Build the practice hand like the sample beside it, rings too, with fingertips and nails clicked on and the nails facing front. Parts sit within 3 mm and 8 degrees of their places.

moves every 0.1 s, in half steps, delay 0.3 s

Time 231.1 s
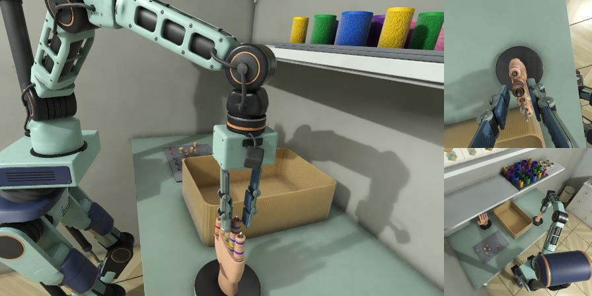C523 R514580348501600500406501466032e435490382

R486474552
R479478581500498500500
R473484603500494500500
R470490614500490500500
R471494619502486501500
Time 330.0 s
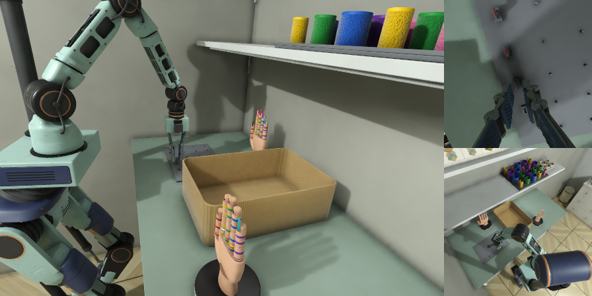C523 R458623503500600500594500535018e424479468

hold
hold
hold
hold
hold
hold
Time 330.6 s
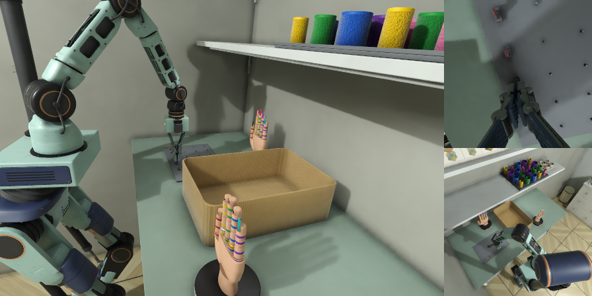C523 R458623503500600500594500535001e424479468

R501480498
R499456496
R499430479
R500414459
R506406437
R510410422
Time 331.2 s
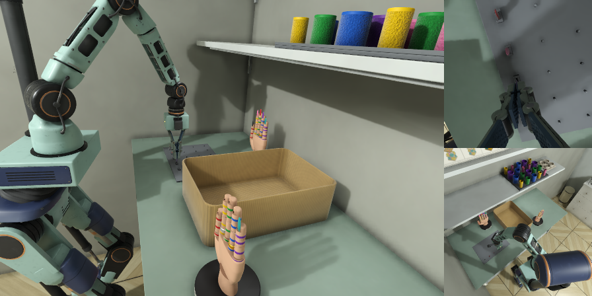C523 R458618502500600500594500535001e421477465

R523416413
R534424408
R547434405
R560442406
R571452409
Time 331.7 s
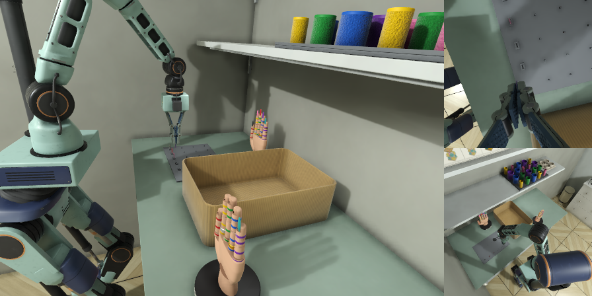C523 R461594485501600501594499535001e408464446

R577458410
R581466410
R583472410498502499500
R582474408
R577476404
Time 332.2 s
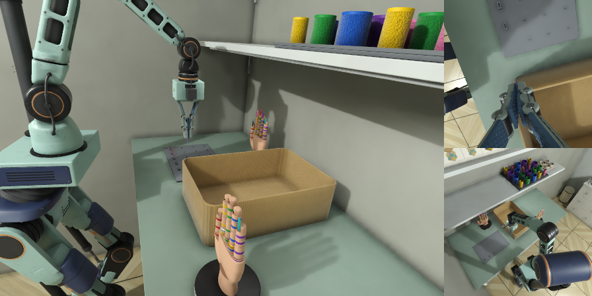C523 R480577457500600501593500536001e408462436

R569478400
R565478393
R556476388
R546476388
R538474386
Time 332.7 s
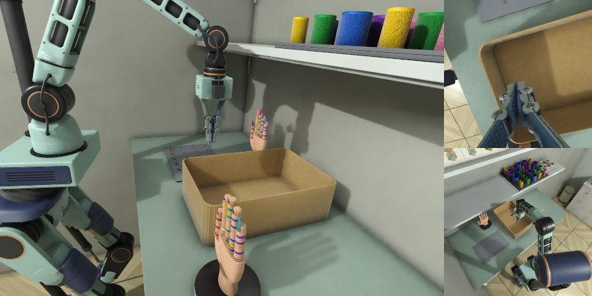C523 R501570430500600500594500535001e422467432

R531474382500502500500
R523476378
R518476376
R511476377
R505480377
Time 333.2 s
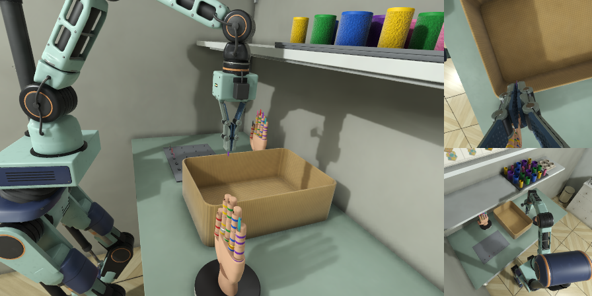C523 R512563398500600501594500534001e432473421

R499484376
R495490377
R492500388
R492512405
R493524438
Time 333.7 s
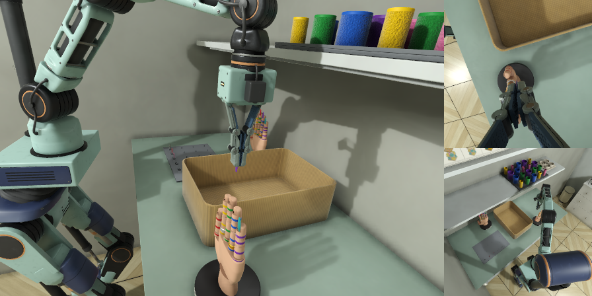C523 R514558367500600501594500534001e438479409

R496530468
R498518491
hold
hold
R501506502500498500500
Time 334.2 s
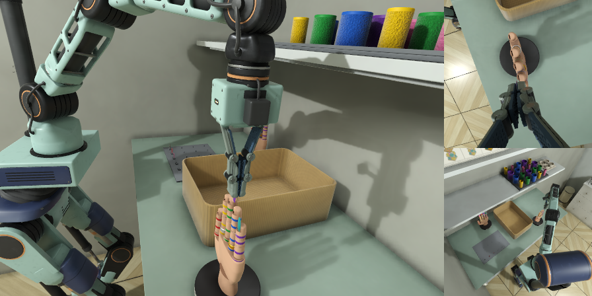C523 R513562346500600501594500534001e442487398

R503512503501496498500
R503514503501496498500
R502514501
R502514501
R504512501
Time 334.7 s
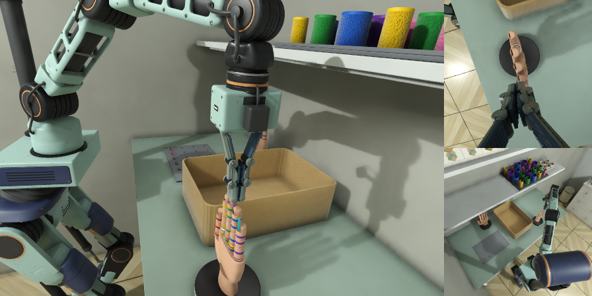C523 R513564346501600500593499536001e442487398

R503510503
R502510501
R502510501
R500508500
R500506500
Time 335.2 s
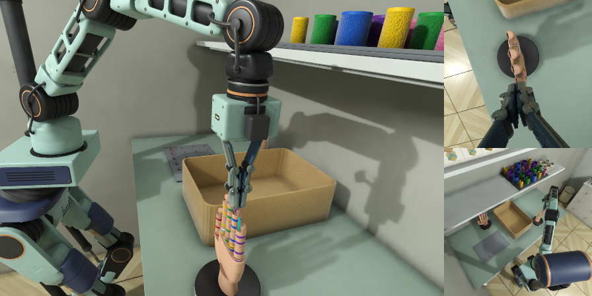C523 R513567346501600500593499536001e443487398

hold
hold
R500506500
R500512500
R500516500
